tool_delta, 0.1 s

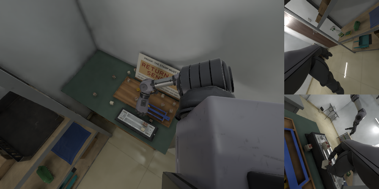R -11 880 254, -32 94 -13, 0 -13 -99, 5, tips 14 32 124, 22 60 125, 5 44 68, -11 41 60, -27 37 55. L -149 819 -324, -3 94 -34, 96 12 26, 96, tips 15 12 123, 26 -105 124, 5 -106 125, -16 -106 122, -40 -102 103. Base. Head -83 66. Camera 1751, 0 91 41, 100 0 0

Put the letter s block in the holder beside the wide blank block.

R491530479507497522495t503512496i499487495m500500497r500501497l500500498 L499500500500500500500t500500500r500500500 B500500500
